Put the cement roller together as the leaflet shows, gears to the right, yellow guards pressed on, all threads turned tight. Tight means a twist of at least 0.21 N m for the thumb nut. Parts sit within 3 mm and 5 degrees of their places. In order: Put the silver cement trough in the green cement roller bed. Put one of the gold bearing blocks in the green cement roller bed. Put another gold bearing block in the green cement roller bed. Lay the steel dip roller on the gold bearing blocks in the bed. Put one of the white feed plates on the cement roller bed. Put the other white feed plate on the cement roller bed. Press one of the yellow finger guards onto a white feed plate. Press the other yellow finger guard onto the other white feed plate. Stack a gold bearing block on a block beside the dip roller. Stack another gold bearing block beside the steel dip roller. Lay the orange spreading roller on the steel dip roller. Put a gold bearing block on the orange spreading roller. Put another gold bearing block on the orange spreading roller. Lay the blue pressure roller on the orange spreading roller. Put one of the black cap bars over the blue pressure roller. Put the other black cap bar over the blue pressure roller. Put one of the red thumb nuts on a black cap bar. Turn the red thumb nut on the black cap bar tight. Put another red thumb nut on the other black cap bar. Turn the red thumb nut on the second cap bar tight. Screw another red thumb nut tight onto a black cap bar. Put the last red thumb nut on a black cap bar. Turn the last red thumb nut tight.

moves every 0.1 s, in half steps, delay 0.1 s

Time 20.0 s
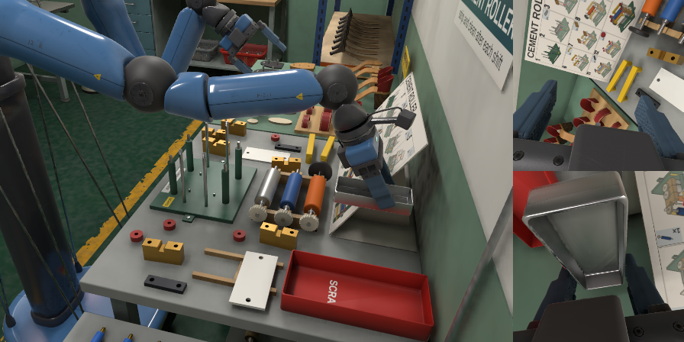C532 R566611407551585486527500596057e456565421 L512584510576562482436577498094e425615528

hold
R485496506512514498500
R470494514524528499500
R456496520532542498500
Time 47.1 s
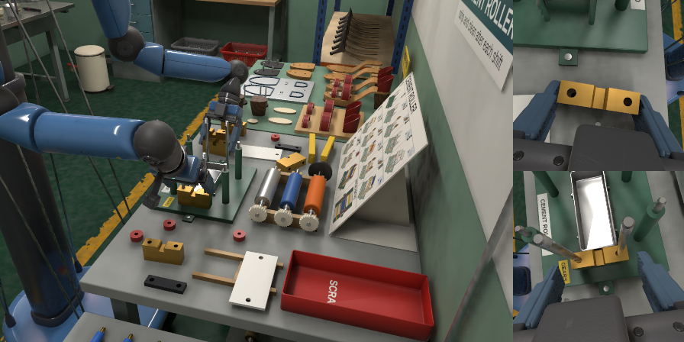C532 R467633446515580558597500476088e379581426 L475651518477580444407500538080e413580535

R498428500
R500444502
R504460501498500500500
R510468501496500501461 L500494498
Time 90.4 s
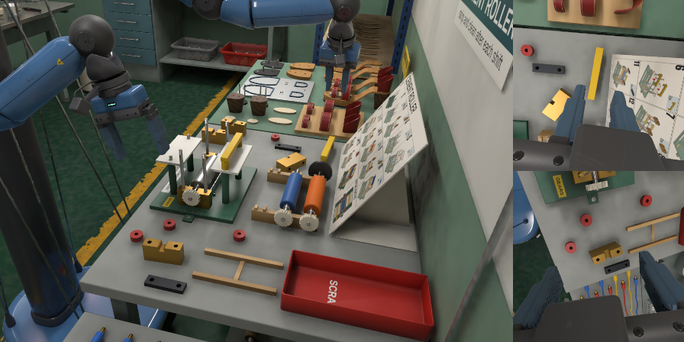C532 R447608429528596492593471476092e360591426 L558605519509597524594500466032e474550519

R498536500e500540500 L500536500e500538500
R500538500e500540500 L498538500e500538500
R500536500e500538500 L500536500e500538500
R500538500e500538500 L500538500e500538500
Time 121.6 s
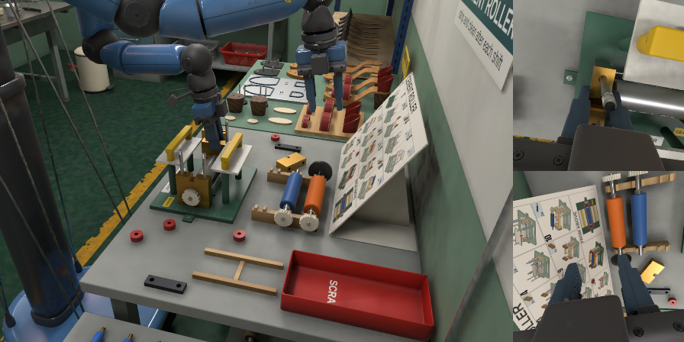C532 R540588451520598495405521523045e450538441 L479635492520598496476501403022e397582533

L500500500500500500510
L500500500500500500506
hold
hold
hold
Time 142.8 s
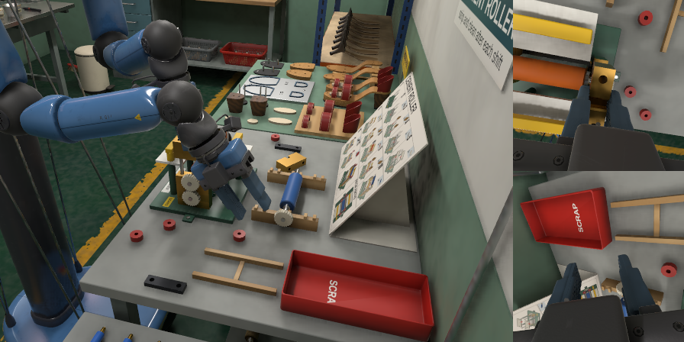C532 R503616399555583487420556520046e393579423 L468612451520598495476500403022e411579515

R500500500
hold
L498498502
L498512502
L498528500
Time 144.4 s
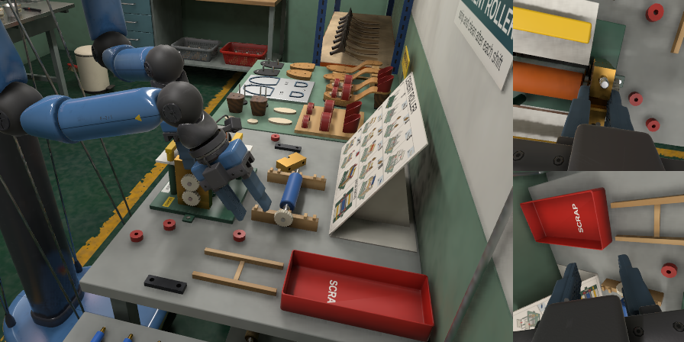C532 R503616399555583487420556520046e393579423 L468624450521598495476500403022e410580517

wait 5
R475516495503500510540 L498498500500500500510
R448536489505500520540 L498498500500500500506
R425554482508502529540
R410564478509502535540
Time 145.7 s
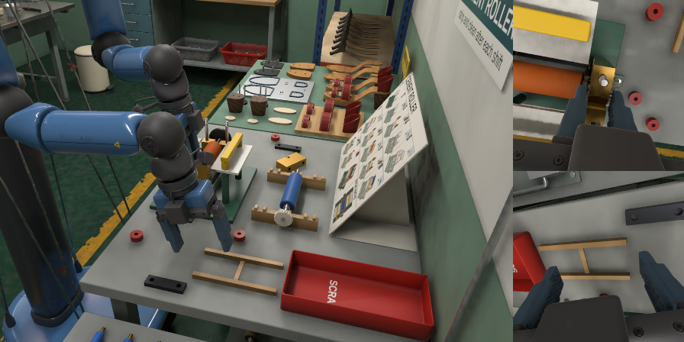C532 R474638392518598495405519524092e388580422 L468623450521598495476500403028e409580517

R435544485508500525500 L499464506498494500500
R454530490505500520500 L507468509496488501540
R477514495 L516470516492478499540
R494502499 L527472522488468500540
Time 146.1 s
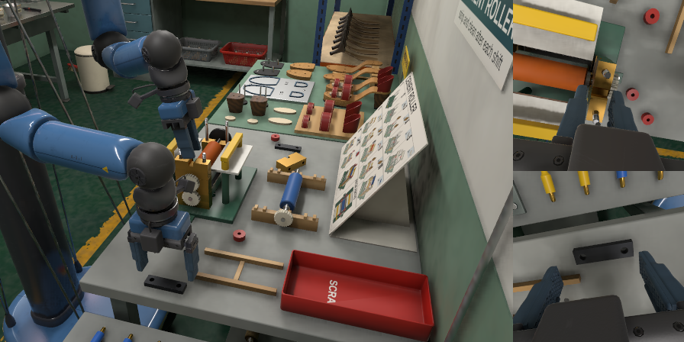C532 R461647389500600500403500524092e388580421 L468615452521598494483498402028e410580517

L539478533482458501540
L548484540478448503540
L554488543476442503531
L559490544476438503500
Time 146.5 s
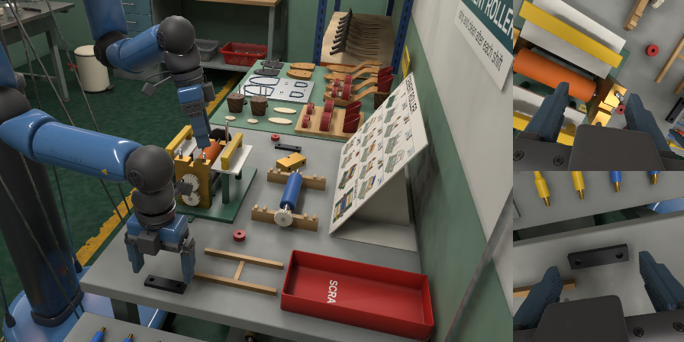C532 R461646389500600500403500524092e388580421 L478611460523597488518483403082e411580521

L559494544475438506500
L559496544473438506500
L559496546473438508500
L559498546473440510500
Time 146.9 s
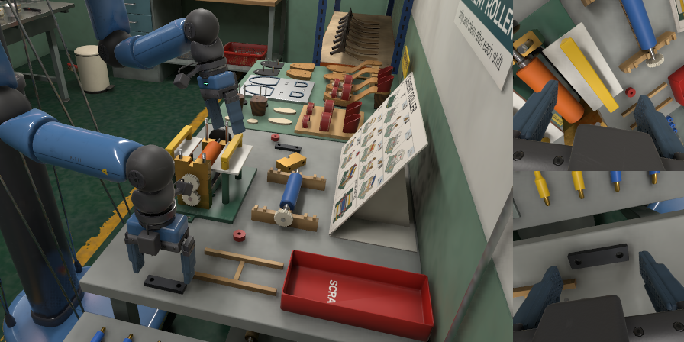C532 R461646389500600500403500524092e388580421 L491610470527594480561467428092e412580524

L559500546473440510500
L559504546471440510500
L559508546471440512500
L557514547472442514500
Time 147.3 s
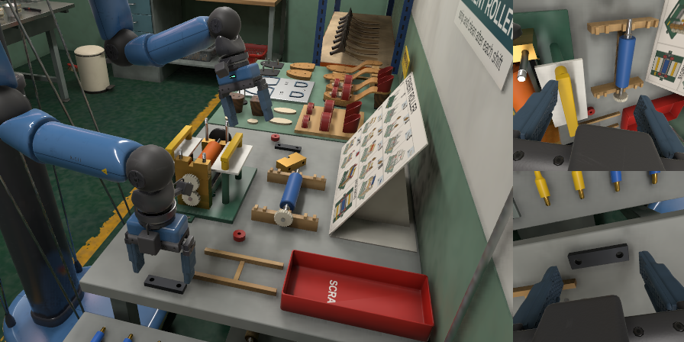C532 R461646389500600500403500524092e388580421 L504611481530591472588463472092e416580526

L557526545470442514500
L557540545470442516500
L555552545468444517500
L555558545468444517500
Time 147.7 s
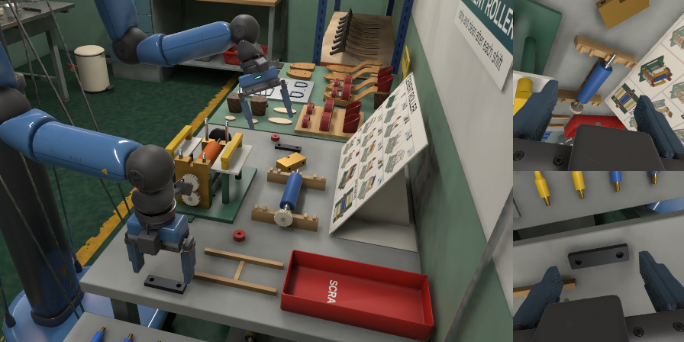C532 R461646389500600500403500524092e388580421 L517618491533588465594474522092e421579528

L552560543470448518500
L548558538474454518500
L536544529480464513500
L523532521485476508500
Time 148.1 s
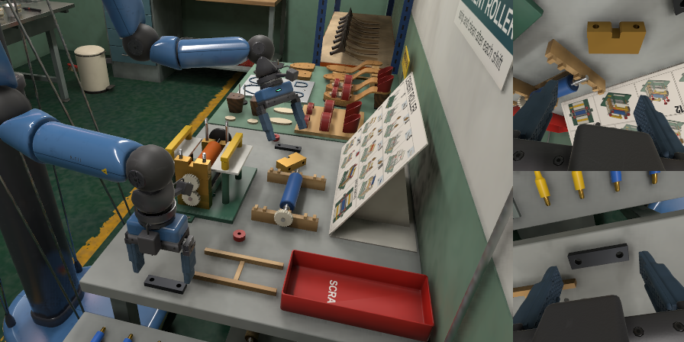C532 R461646389500600500403500524092e388580421 L528631500535584459580495559092e428577530

L512516510495488505500
hold
hold
hold
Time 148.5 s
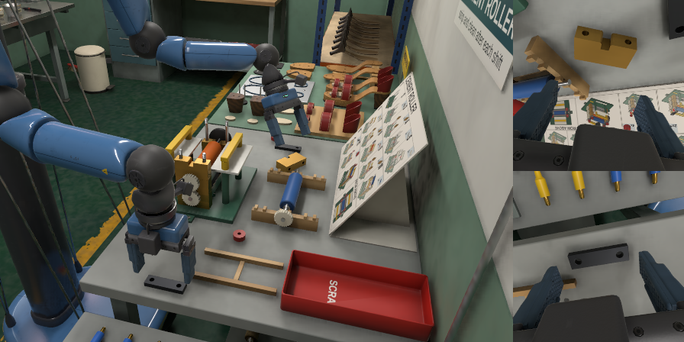C532 R461646389500600500403500524092e388580421 L530634502536583458575500566092e429576531

hold
hold
hold
L500500498
hold
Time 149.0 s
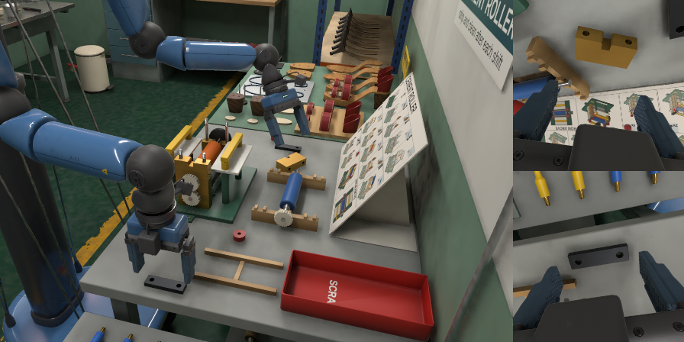C532 R461646389500600500403500524092e388580421 L530634502536583458575500566092e429577531

L500500500
hold
hold
L502526500
L502552500498500498500
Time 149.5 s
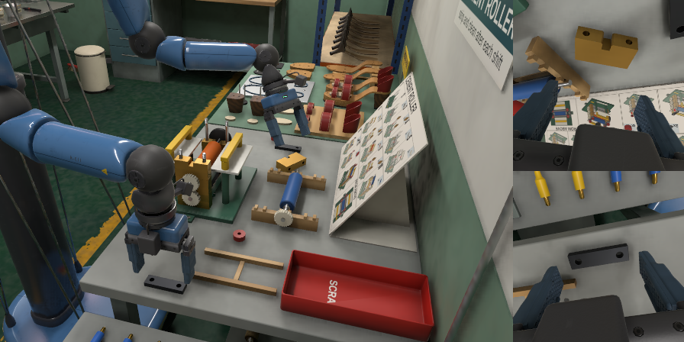C532 R461646389500600500403500524092e388580421 L530636502536583458575500566092e430576531

L500564502
L498564502500500500500
L500552500
L500538500
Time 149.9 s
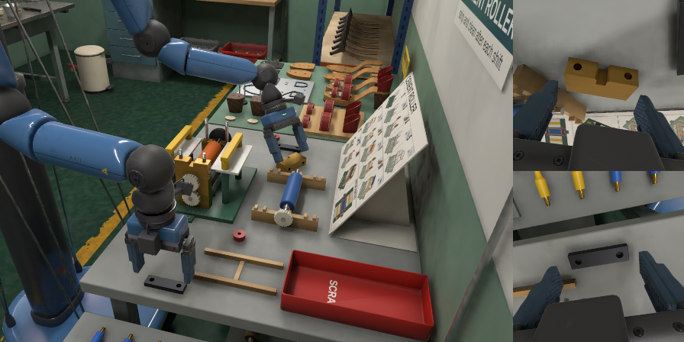C532 R461646389500600500403500524092e388580421 L531650502536583457576500565092e434575531

L498520500
L498506500
hold
L500498500500500500474
hold
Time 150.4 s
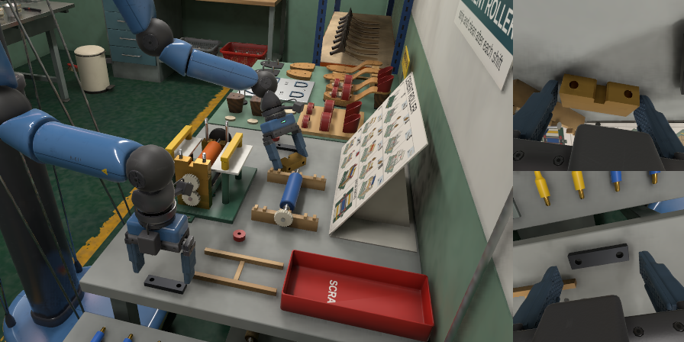C532 R461646389500600500403500524092e388580421 L530652502536583457576500565092e435574531

hold
hold
hold
hold
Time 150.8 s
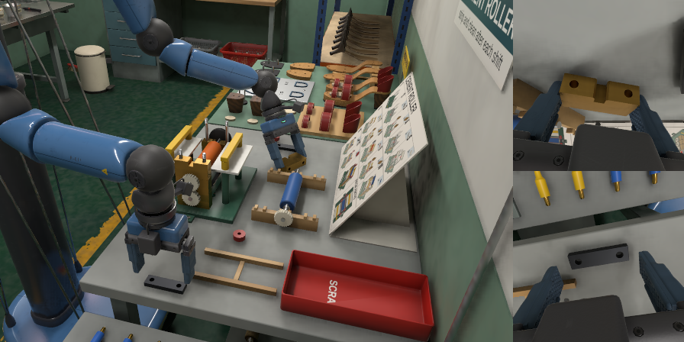C532 R461646389500600500403500524092e388580421 L530652502536583457576500565080e435574531

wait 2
L498474500502504498500
L494444499503512495500
L487416496507528489500
L475400495510546484500
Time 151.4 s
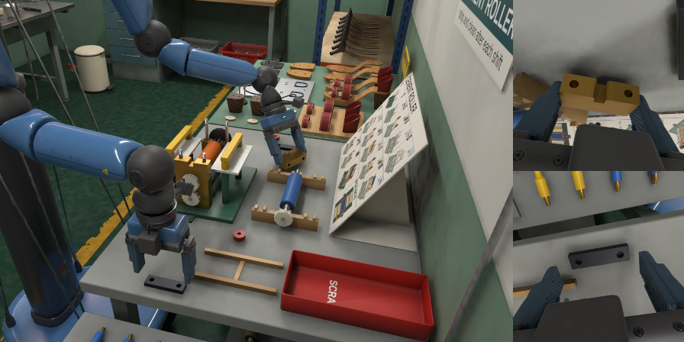C532 R461647389500600500403500524092e388580421 L529645502535583457580497560080e430576531

L469400494513558478500
L467412495513564476500
L467426495513566474500
L469434494510568472500
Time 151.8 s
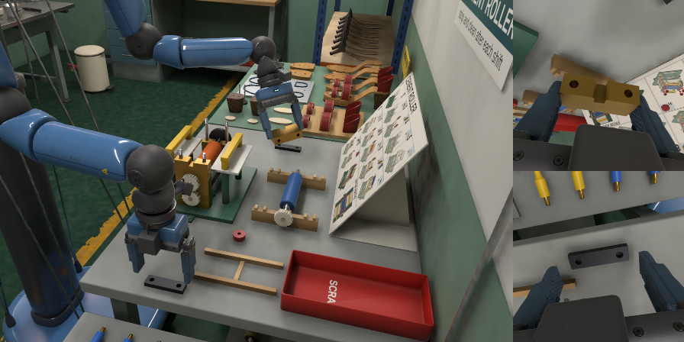C532 R461646389500600500403500524092e388580421 L523627501529583452595481525080e426578531

L469446492508568471500
L467454493506566471500
L465460493506564469500
L465466493503564467500
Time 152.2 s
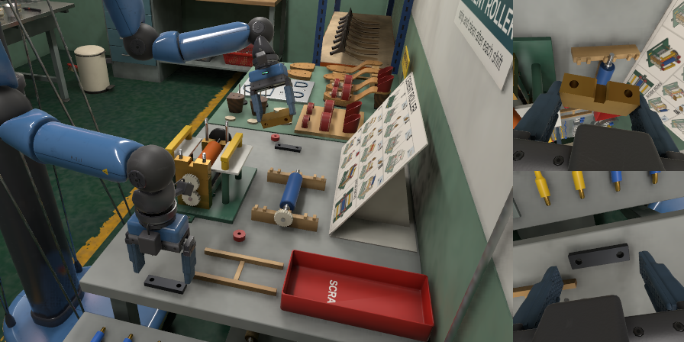C532 R461646389500600500403500524092e388580421 L516614499519581445586458469080e424578532

L467474495502564467500
L467478495499564466500
L467482495499562466500
L467484495499562464500
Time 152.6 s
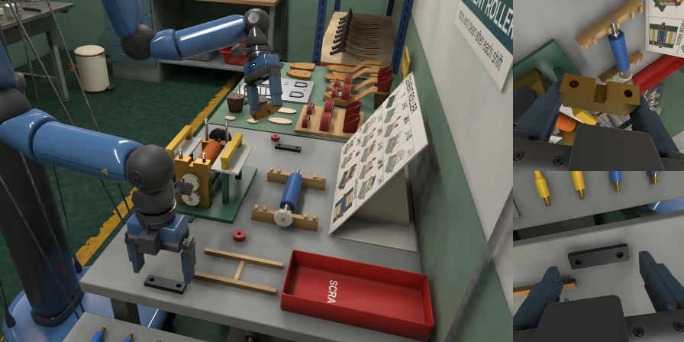C532 R461646389500600500403500524092e388580421 L509610498512578439553443437080e423579532

L467488493497562462500
L467490493493560463500
L467490495492560461500
L467490495492558459500
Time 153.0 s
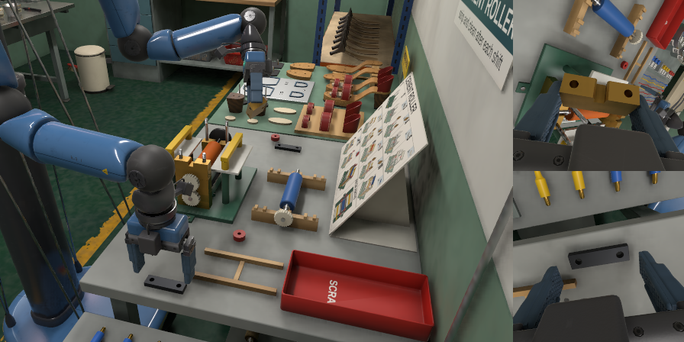C532 R461646389500600500403500524092e388580421 L501608496503574433495433426080e420579533

L467492495490558459500
L465494495488558459500
L467494495486556458500
L467494495486554458500
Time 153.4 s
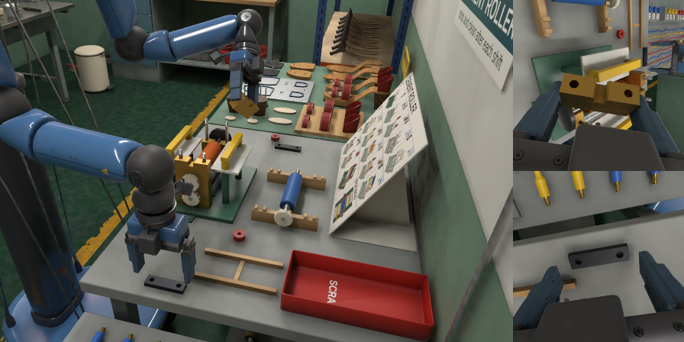C532 R461646389500600500403500524092e388580421 L493607494495569428444438445080e417580533

L467494495484552456500
L467494495481552454500
L467496495481552454500
L467498495481550454500
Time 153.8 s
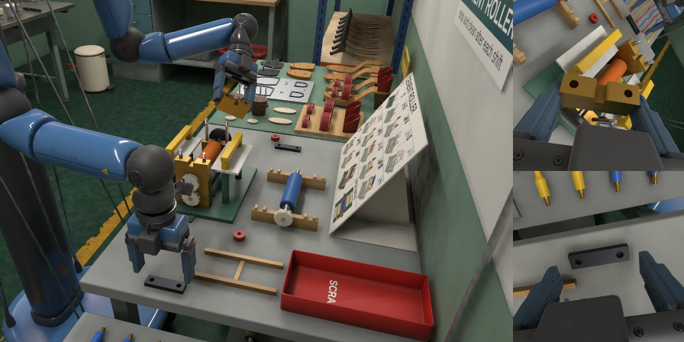C532 R461646389500600500403500524092e388580421 L486606493488563423410460481080e414581533

L469504494479546454500
L471506496480540458500
L476508499483530468500
L484508500489522479500
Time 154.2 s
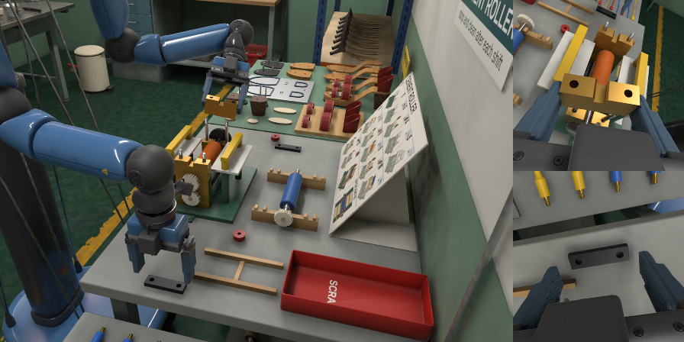C532 R461646389500600500403500524092e388580421 L480607492482557420402492517080e411581533

L492504499494512489500
hold
L498496500
hold
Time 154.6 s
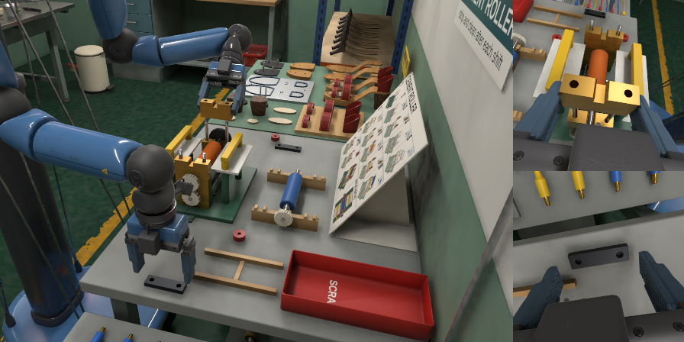C532 R461646389500600500403500524092e388580421 L478609492480556420403500524080e410581533

L498498502
L498506502
L498512500
L500516500
L500514500
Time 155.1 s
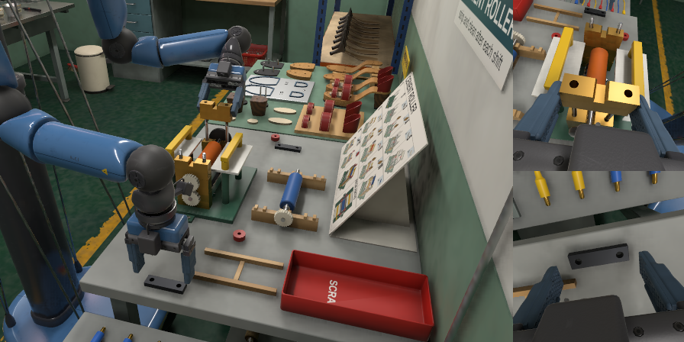C532 R461646389500600500403500524092e388580421 L478610492480556420403500524080e410581533

L500506502
hold
L498498500
hold
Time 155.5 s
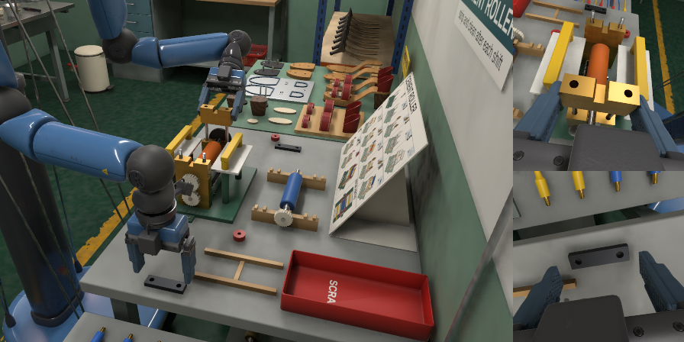C532 R461646389500600500403500524092e388580421 L478613492480556420403500524080e410581533

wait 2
L500500500
L500502500498500500500
L500502498
L499502496
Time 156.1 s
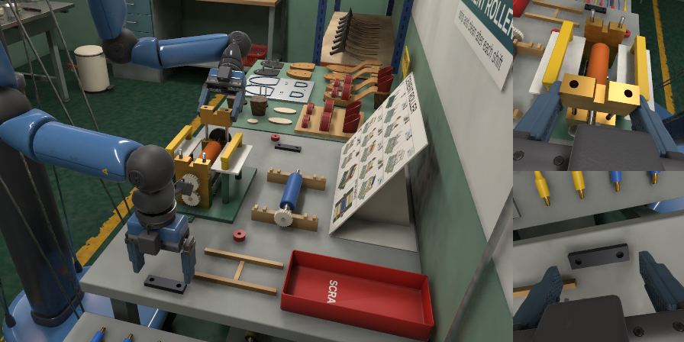C532 R461646389500600500403500524092e388580421 L478613492480556419403500524080e410581533

L502502500
L503502504
L499502504
L495502505
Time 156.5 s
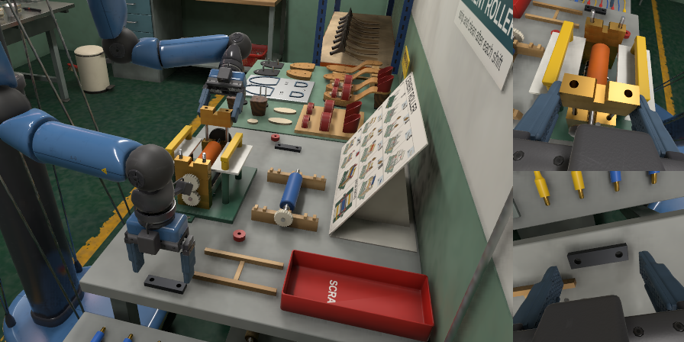C532 R461646389500600500403500524092e388580421 L478614492480555419403500524080e410581533

L496502499
L499500492
L499500496
L500500500
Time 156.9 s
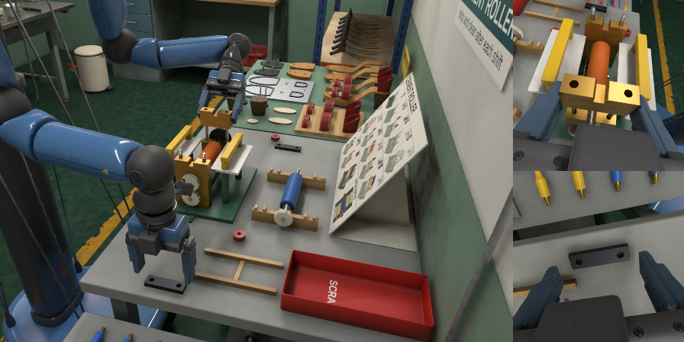C532 R461646389500600500403500524092e388580421 L478615492480556420403500524080e410581533

L500500502
hold
hold
hold
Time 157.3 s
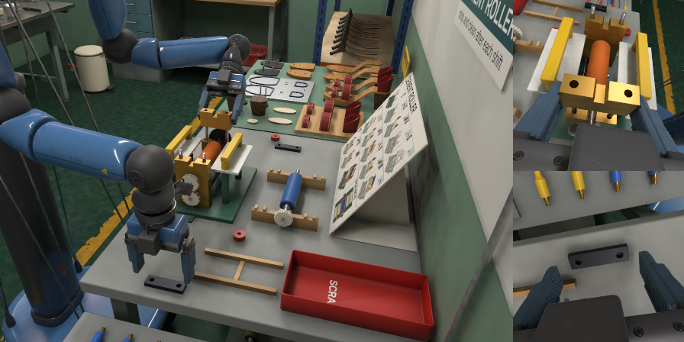C532 R461646389500600500403500524092e388580421 L478615492480556420403500524080e410581533

hold
hold
L498496500
L498494500
